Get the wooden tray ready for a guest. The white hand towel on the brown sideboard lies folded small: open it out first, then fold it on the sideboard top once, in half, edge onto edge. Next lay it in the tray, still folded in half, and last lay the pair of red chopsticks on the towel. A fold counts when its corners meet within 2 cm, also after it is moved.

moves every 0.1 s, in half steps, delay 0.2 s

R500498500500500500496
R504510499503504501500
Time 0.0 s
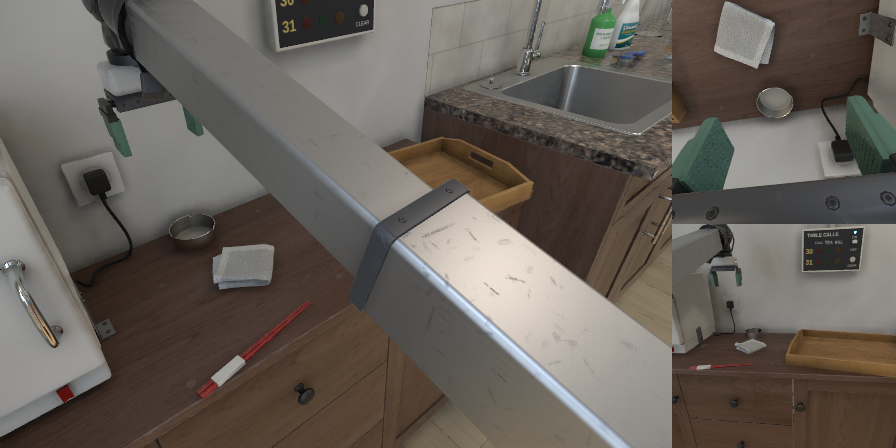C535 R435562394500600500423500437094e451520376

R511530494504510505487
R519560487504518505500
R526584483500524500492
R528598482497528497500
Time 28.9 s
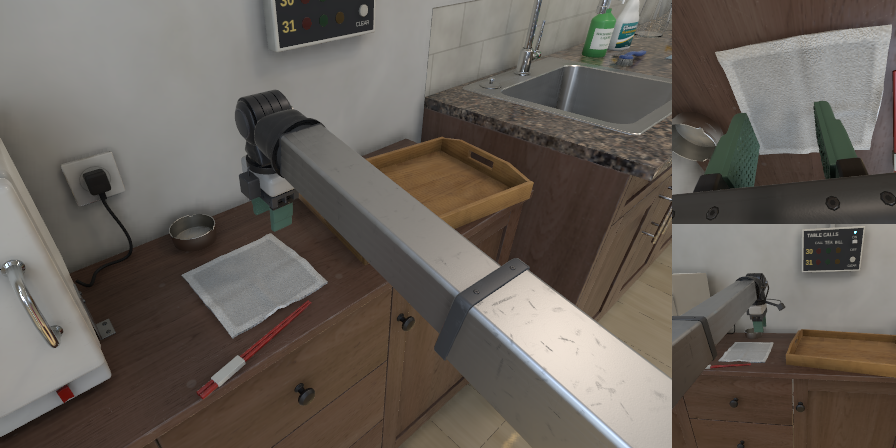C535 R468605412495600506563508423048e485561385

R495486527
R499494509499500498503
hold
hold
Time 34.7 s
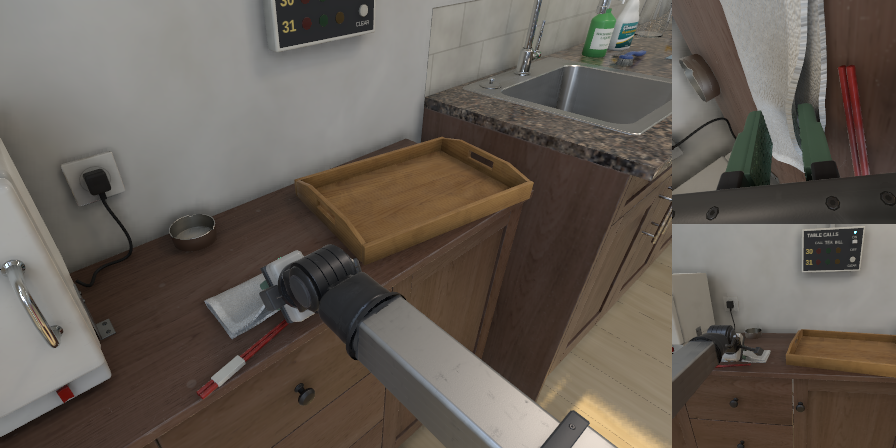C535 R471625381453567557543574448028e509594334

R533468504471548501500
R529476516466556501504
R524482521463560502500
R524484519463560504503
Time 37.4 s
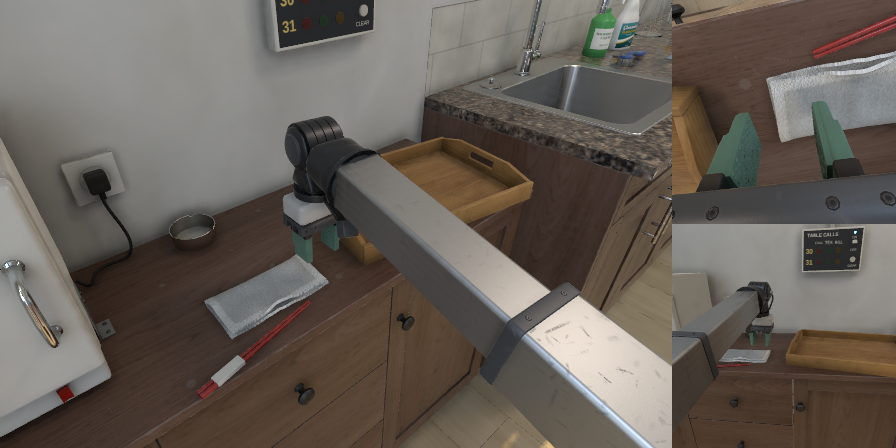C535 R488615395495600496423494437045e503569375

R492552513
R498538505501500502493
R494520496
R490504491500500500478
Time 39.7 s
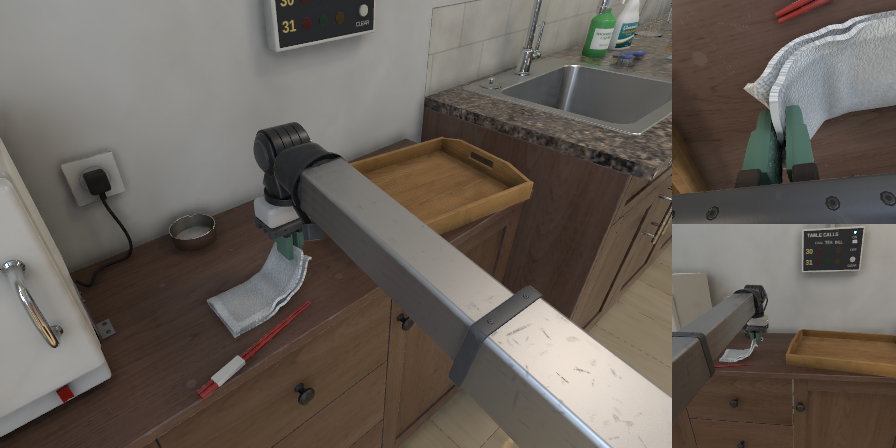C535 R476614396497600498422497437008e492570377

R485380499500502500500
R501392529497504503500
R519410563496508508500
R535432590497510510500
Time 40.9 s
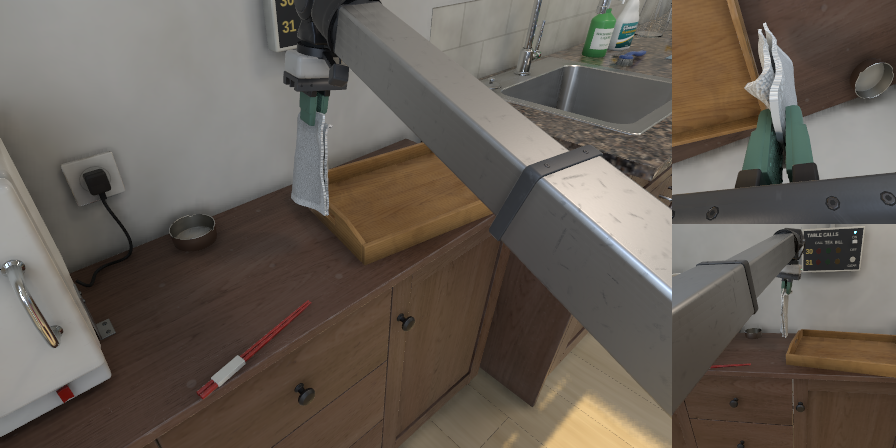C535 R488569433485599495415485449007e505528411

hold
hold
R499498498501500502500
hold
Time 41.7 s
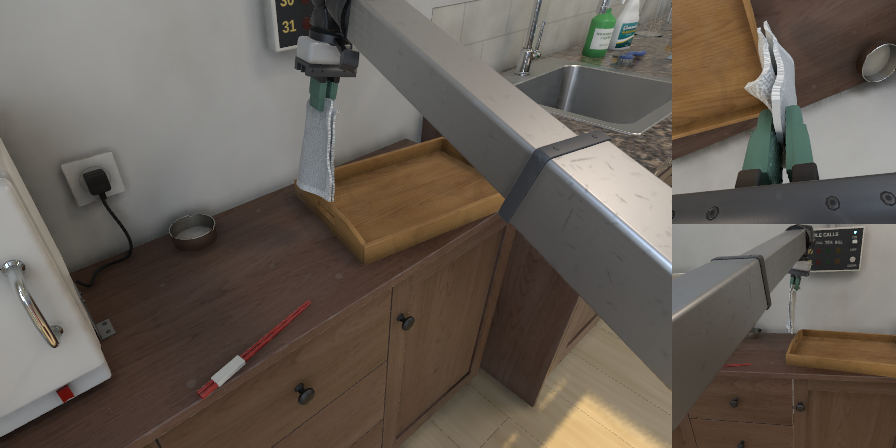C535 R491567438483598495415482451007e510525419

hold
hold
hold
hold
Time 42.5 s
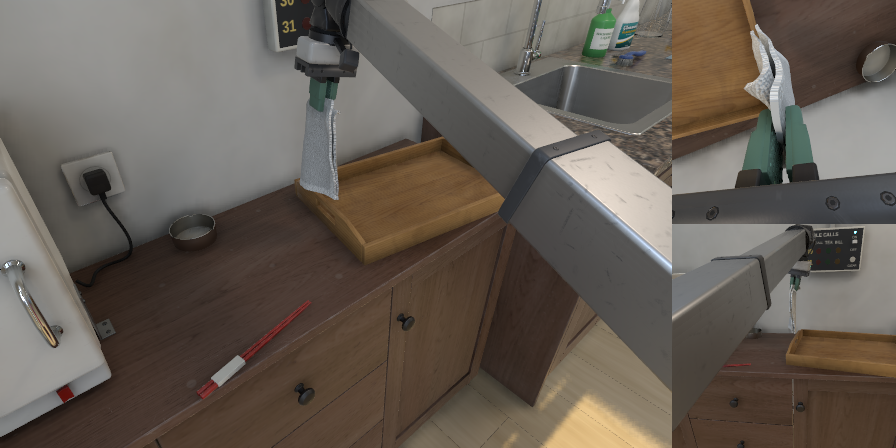C535 R491567438483598495415482451007e510525419

hold
hold
hold
hold
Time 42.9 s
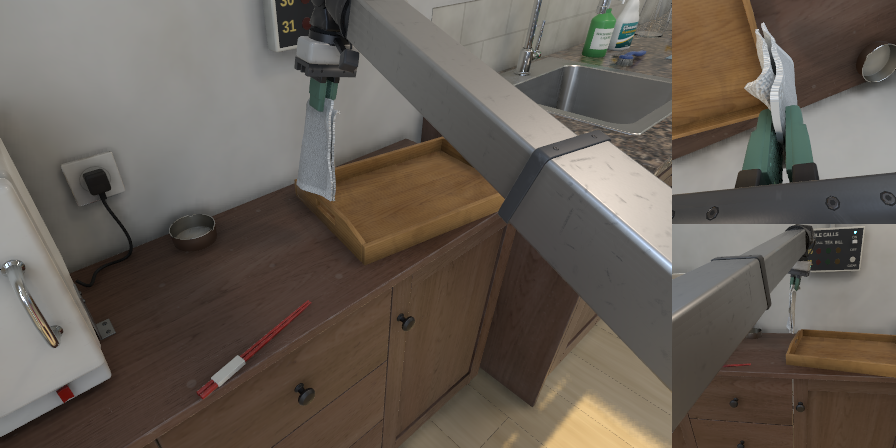C535 R491567438483598495415482451007e510525419

hold
hold
R503498501
R519498513
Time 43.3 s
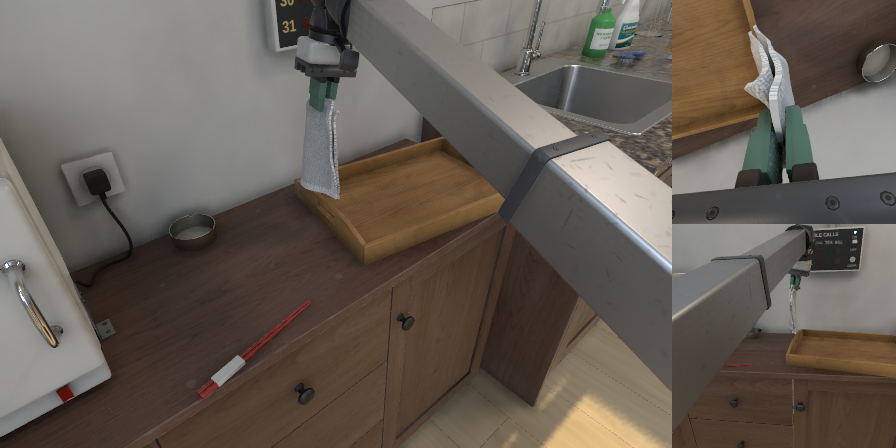C535 R491567438483598495415482451007e510525419

R542500524
R561510536
R569524540
R567542541499500498500
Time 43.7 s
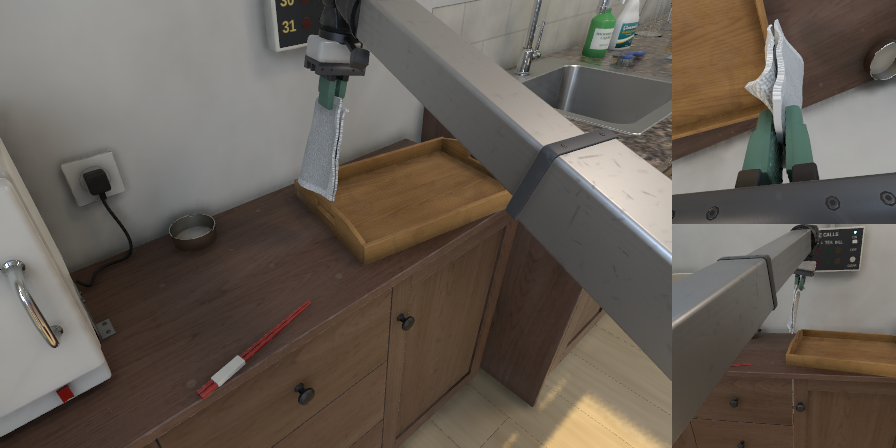C535 R497567442483598495415482451007e513525421

R564554537497500497500
R558560535495500498500
R560560534495500498500
R558560535
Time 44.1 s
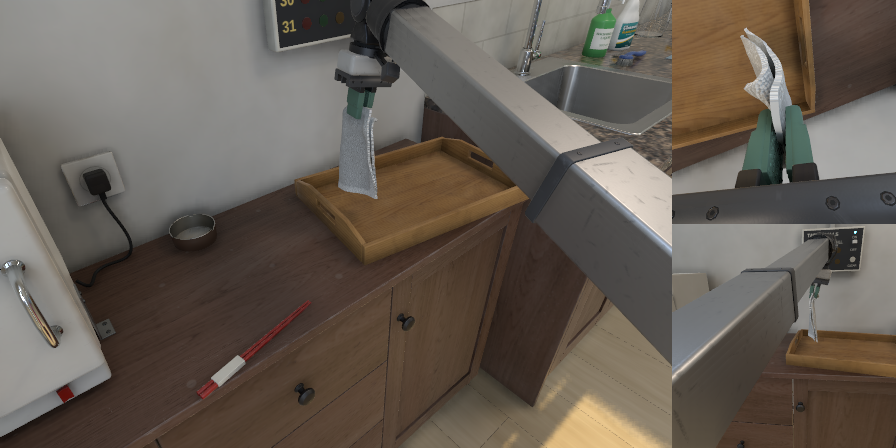C535 R510576449484598493415483451007e525532429

R558560535
R560560534
R558562533
R558560535
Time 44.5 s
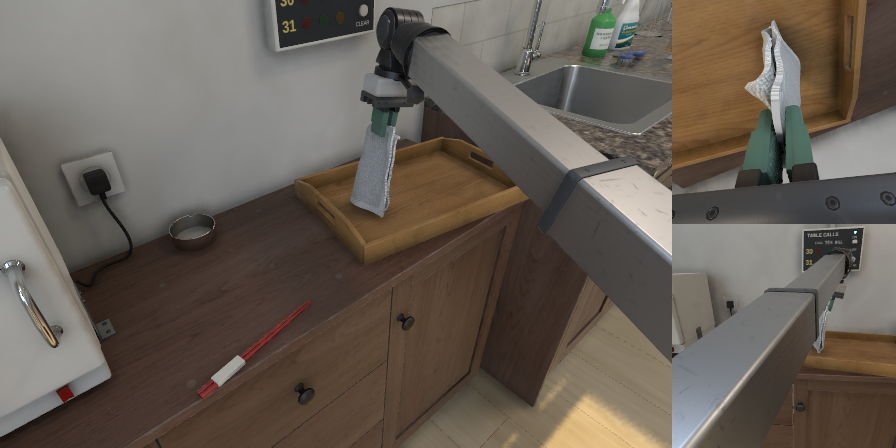C535 R522589456485598491415482451007e536544436

R559560537
R558560535
R560560534
R558562535
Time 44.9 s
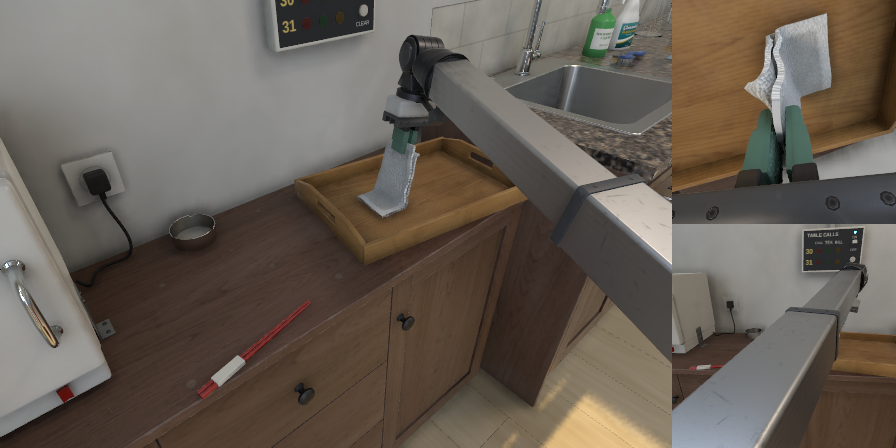C535 R534602463485598491415482451007e547556442

R558560535
R558558535
R558558533
R555552532
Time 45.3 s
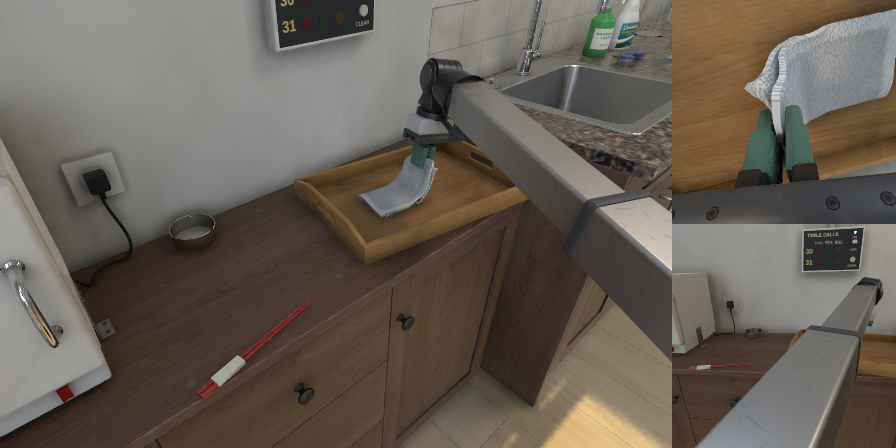C535 R546614470484598491415482451007e558567449

R553542531
R543532526
R535524522
R521510512
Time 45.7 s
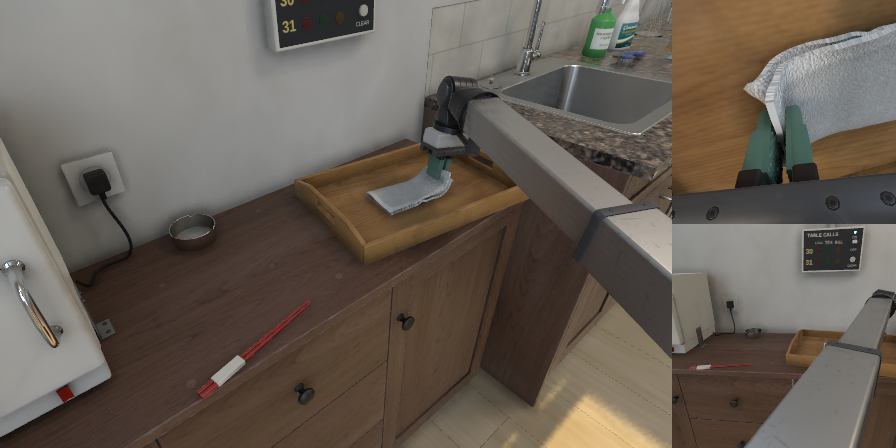C535 R557625477484598491415482451007e568577455

hold
hold
hold
hold
hold
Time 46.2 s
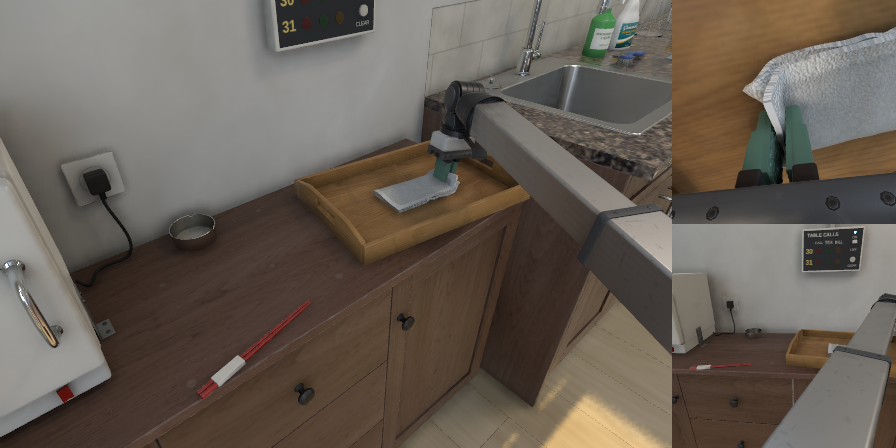C535 R561627479485598491415482451007e573580458

hold
R497496499
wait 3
R497498499500500500508
R497496499
hold
R500496500
R500496500500500500516
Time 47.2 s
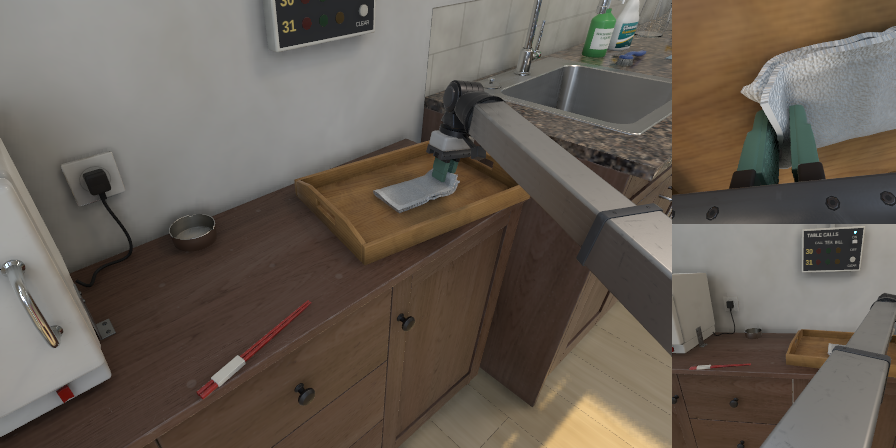C535 R561627479485598491415482451016e572580458

hold
R500484500
R503466501
R504446492501500497507
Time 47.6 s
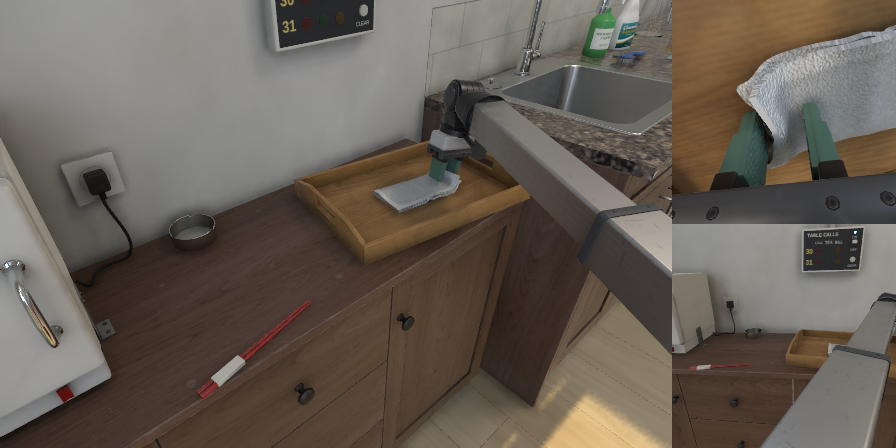C535 R561626479485598491415482451032e572580458

R502434474502500495500
R495430447506500492513
R486432422506500487500
R481440407507500485513
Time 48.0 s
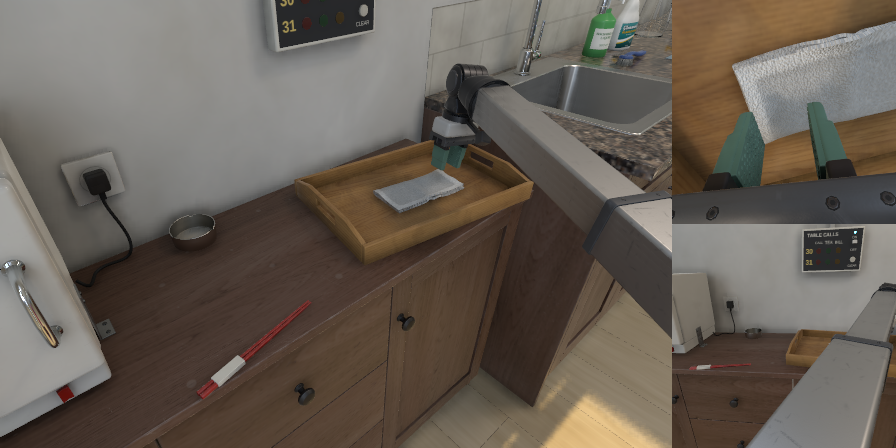C535 R561616476487599492414485451050e572571456

R480442405507500485500
R482450417509500489505
R488464439506500492500
R494478464502500495500
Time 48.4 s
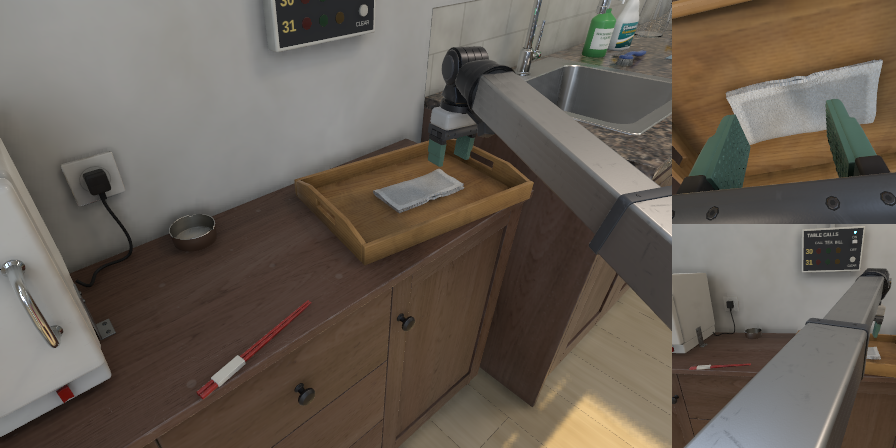C535 R558604458496600498413496450070e566560437

R497488484
hold
hold
hold
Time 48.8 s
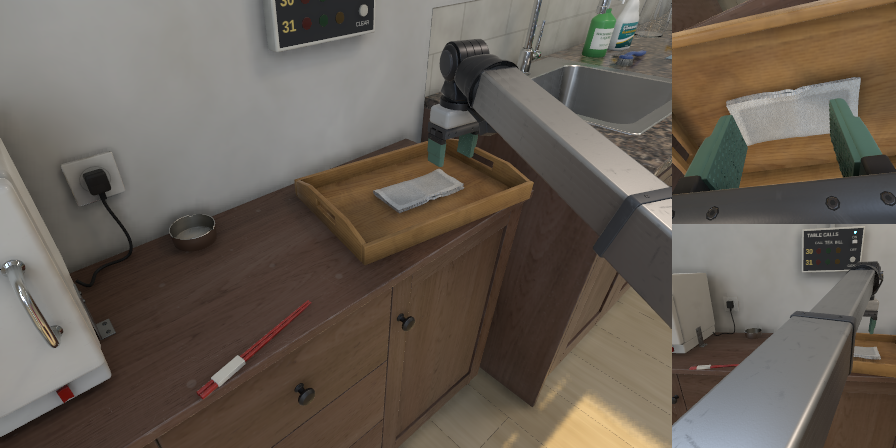C535 R557600451500600500413500450070e563555427

hold
hold
R500500500
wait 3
R481496481502506499500
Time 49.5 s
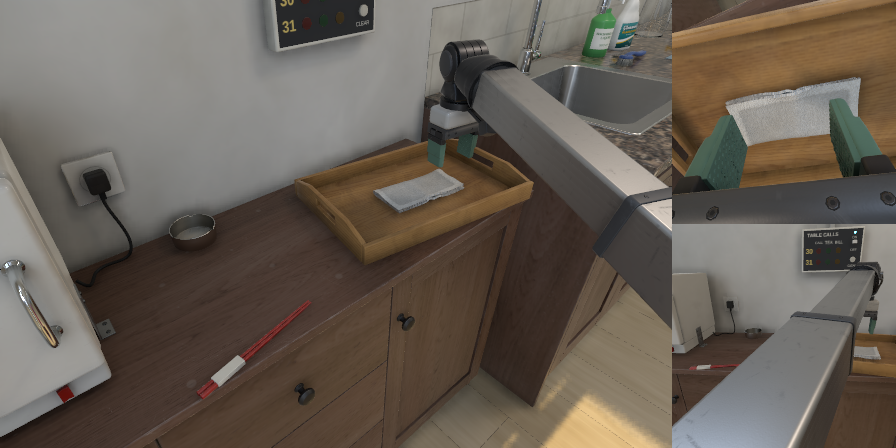C535 R557600452499600500413499450070e563555427

R461496460502512499500
R437496433500520500500
R423496418500526500500
R411496406500528500500
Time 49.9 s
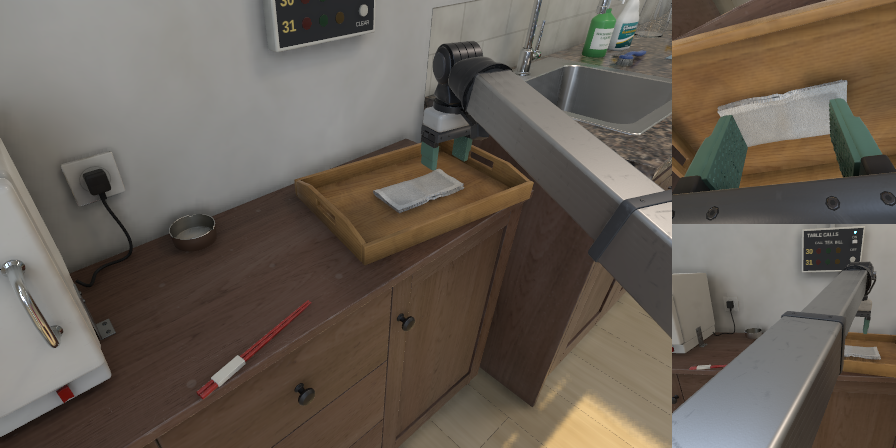C535 R552600447500600501411500455070e559555424

R408496405500530500500
R408496405498530501500
R409496406498530501500
R411496406500530500500
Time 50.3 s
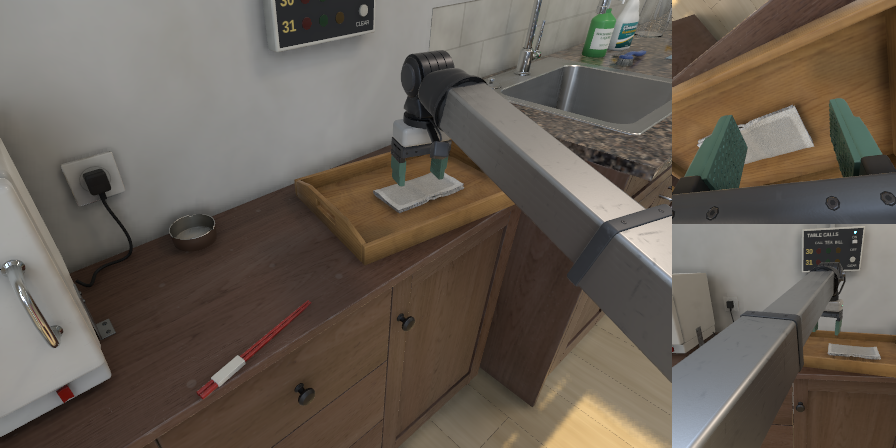C535 R534600429500600500403500474070e544555407

R411498406500530500500
R410500404500530500500
R411502406500530500495
R411506406500530500500
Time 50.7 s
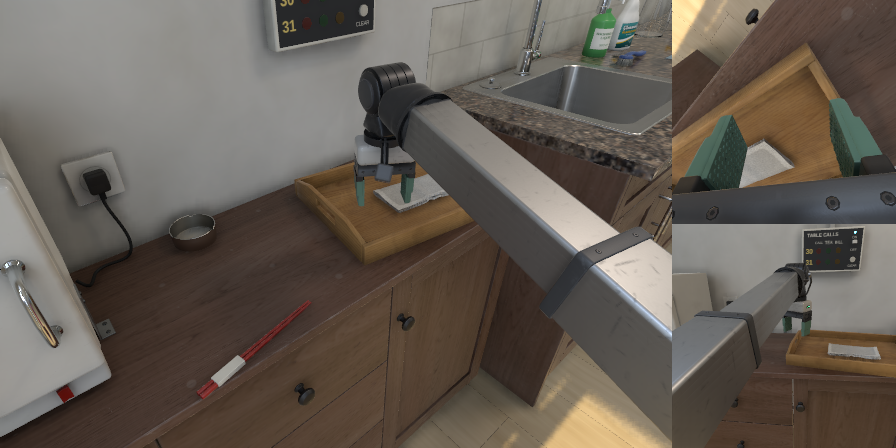C535 R516600410500600500400500495070e528555389

R411508408499530503490
R411514406499532503500
R413516405500534500494
R413520405500534500500
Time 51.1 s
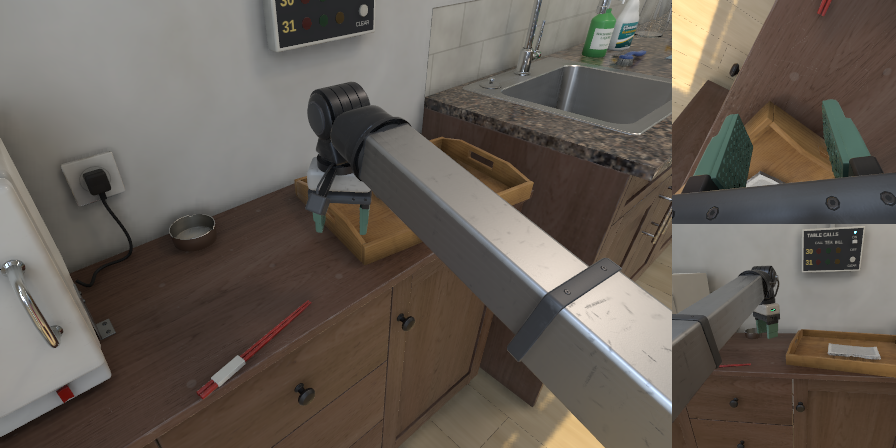C535 R497601391500600500401500516060e512557372

R415522406500534500494
R415524406498534501500
R415522406498534501495
R416522408501532502500
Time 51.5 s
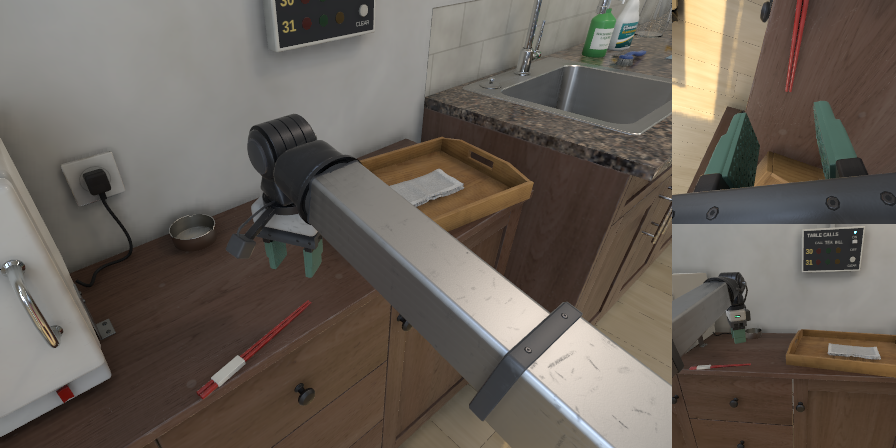C535 R480606372500600501408500539048e496560354

R420522413501532502497
R436516429500526500500
R453510450498518501500
R476504474
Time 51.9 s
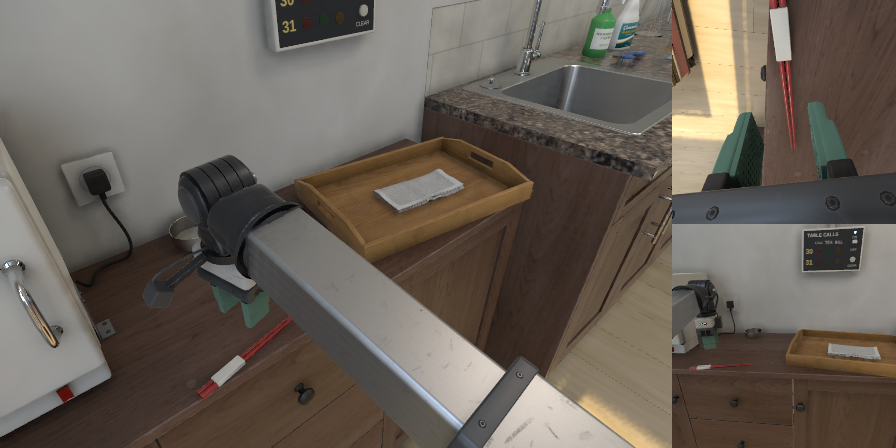C535 R463610354500600501419500559040e482565337

hold
R500498500500500500500
hold
hold
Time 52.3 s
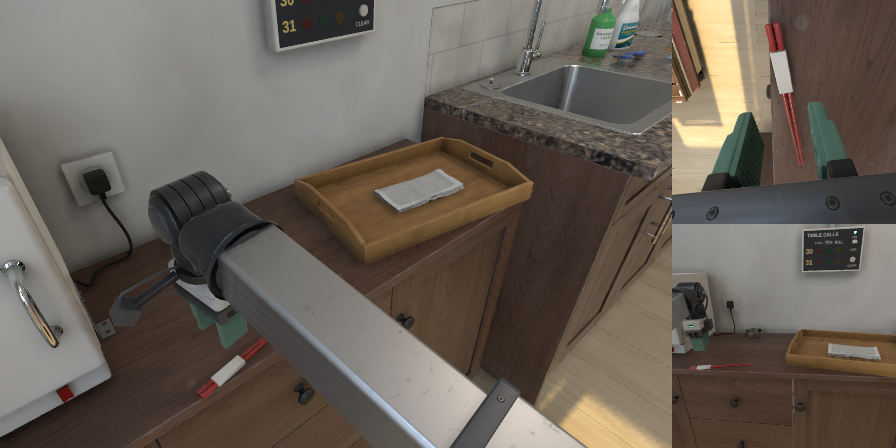C535 R458611349500600500422500563040e476566332

hold
hold
hold
R503498503
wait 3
R501518504
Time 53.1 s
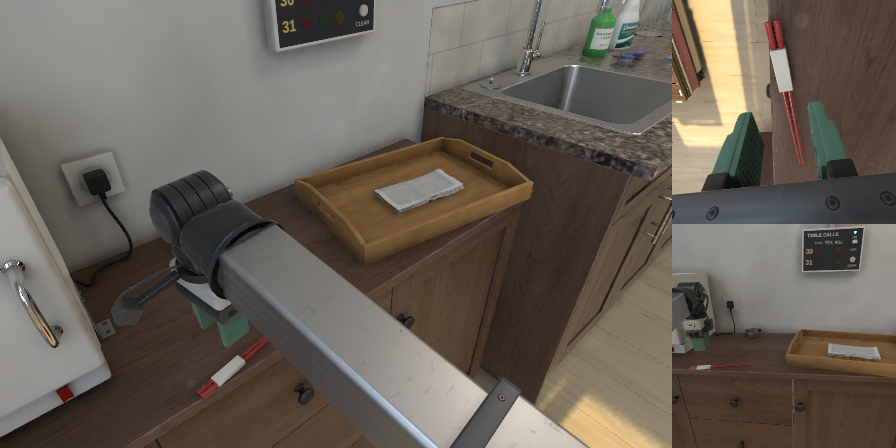C535 R459611350500600500422500563040e476566332

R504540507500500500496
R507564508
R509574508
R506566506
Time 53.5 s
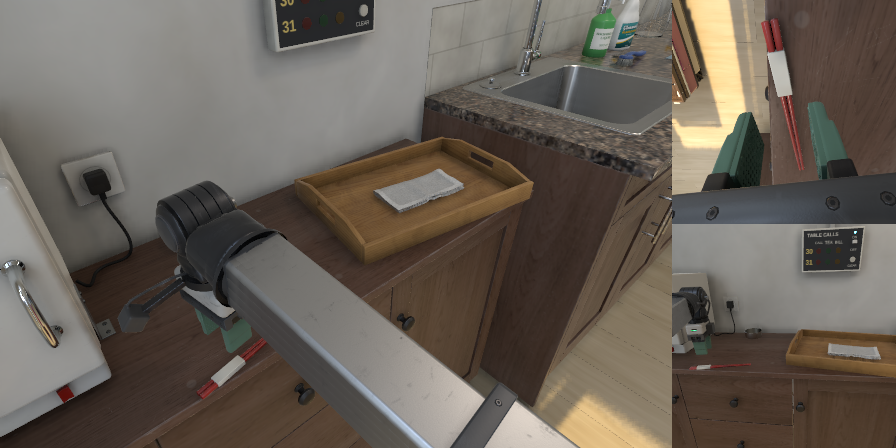C535 R459617350500600500422500563036e477570332

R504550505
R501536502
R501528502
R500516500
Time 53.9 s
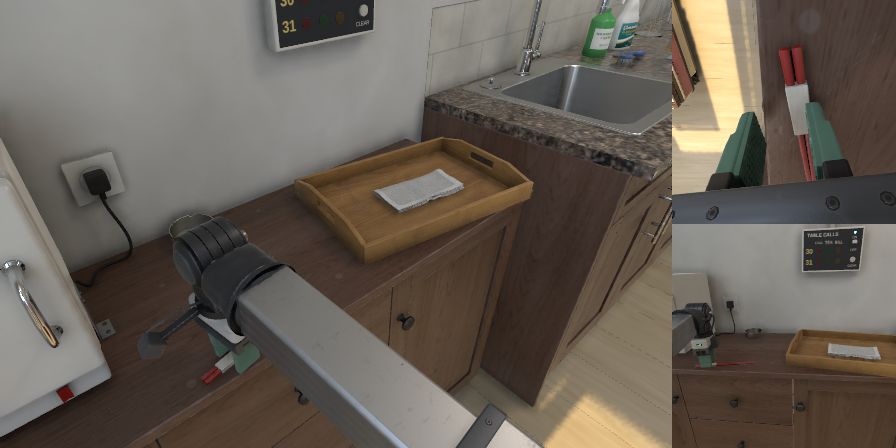C535 R460629351500600500422500563036e478581333

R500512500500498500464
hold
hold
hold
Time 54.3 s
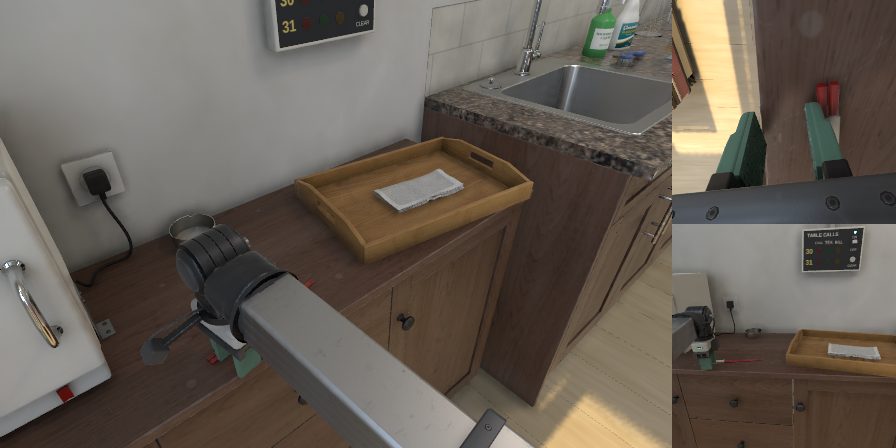C535 R460631351499600501422498563035e478584333

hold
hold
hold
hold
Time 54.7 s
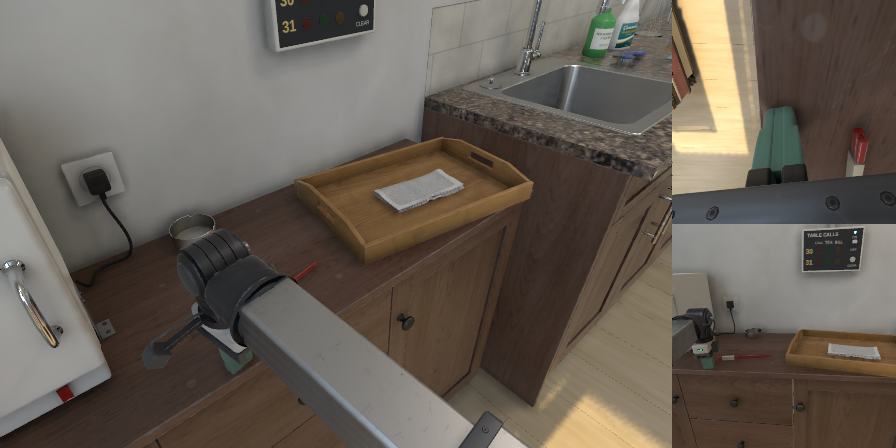C535 R460633351500600501422499562000e478585333

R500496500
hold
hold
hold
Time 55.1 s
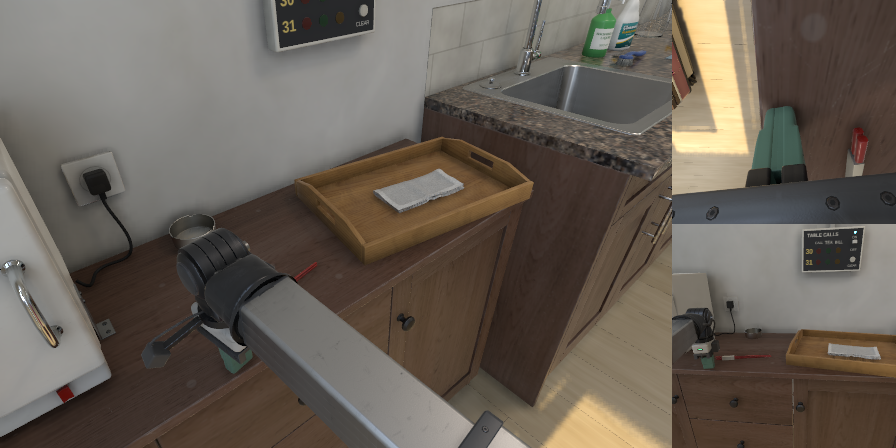C535 R460632351500600500422500562000e478585333

R501478504500500500510
R500456513500500500519
R502442537
R502446561500500500508
R502458586
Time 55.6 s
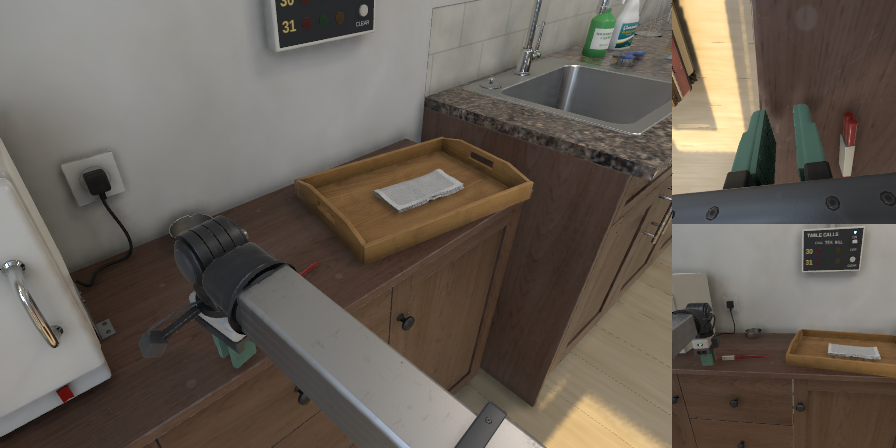C535 R460627353500600501422500562019e478581334

R501472595500500500503
R501484582
R501490559
R499494528
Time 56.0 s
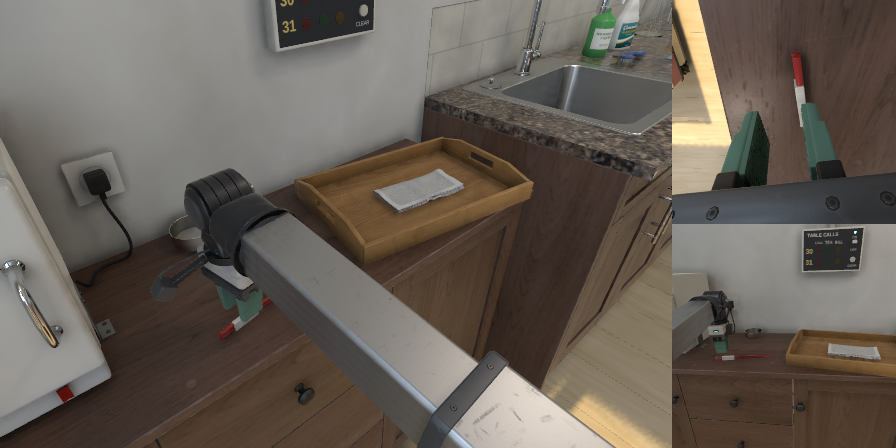C535 R461620370500600500422500562030e477574348

R499498511
hold
hold
hold
hold
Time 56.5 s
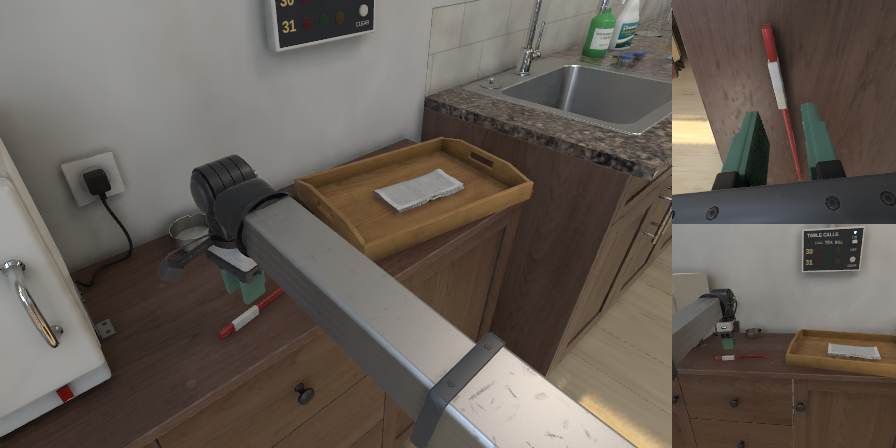C535 R461619375500600501422500562030e477573356

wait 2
R504518501
R508536504498500501497
R510546505
R506542504
R503536501
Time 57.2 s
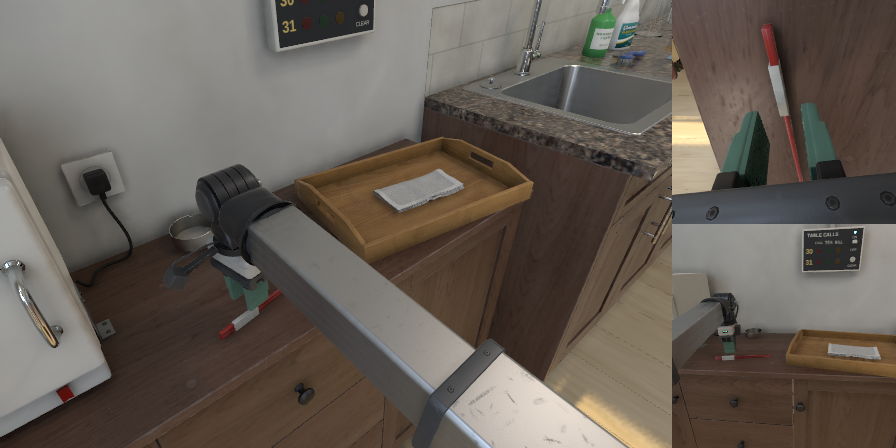C535 R462624375500600500422500562030e478576356

R500528500
R500516500
hold
hold
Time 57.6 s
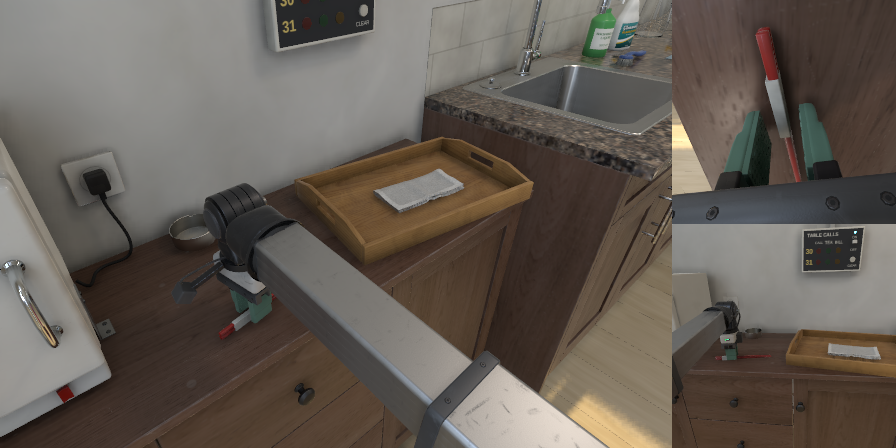C535 R462631376500600500422500562027e478583356

R500498500500500500473
hold
hold
hold
hold
